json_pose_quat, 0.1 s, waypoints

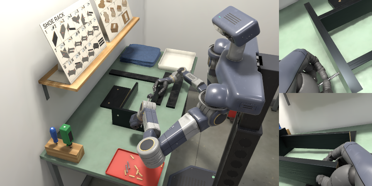R 423 -297 58, 11 83 -54, 97 1 22, 8, tips 19 36 123, 22 61 126, 1 57 125, -13 55 121, -27 56 108. L 425 59 81, -27 -28 -92, -96 5 26, 0, tips 19 -37 107, 19 -52 108, 7 -45 63, -10 -43 56, -22 -42 51. Base. Camera 138 1001 1093, 24 -75 -62, -95 -31 0
{"right": {"position": [0.423, -0.297, 0.058], "rotation": [0.263, -0.579, -0.661, -0.399], "gripper": 0.008, "thumb": [0.019, 0.036, 0.123], "index": [0.022, 0.061, 0.126], "middle": [0.001, 0.057, 0.125], "ring": [-0.013, 0.055, 0.121], "little": [-0.027, 0.056, 0.108]}, "left": {"position": [0.425, 0.059, 0.081], "rotation": [0.198, 0.688, -0.698, 0.007], "gripper": 0.000, "thumb": [0.019, -0.037, 0.107], "index": [0.019, -0.052, 0.108], "middle": [0.007, -0.045, 0.063], "ring": [-0.010, -0.043, 0.056], "little": [-0.022, -0.042, 0.051]}, "base": [0.000, 0.000, 0.000]}

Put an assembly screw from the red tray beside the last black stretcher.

{"right": {"position": [0.423, -0.296, 0.051], "rotation": [0.270, -0.580, -0.661, -0.393], "gripper": 0.000, "thumb": [0.023, 0.082, 0.093], "index": [0.019, 0.030, 0.111], "middle": [0.005, 0.043, 0.118], "ring": [-0.012, 0.048, 0.118]}, "left": {"position": [0.423, 0.062, 0.081], "rotation": [0.195, 0.688, -0.699, 0.007], "gripper": 0.001, "thumb": [0.022, -0.047, 0.101], "index": [0.022, -0.042, 0.101], "little": [-0.022, -0.042, 0.052]}, "base": [0.000, 0.001, 0.000]}
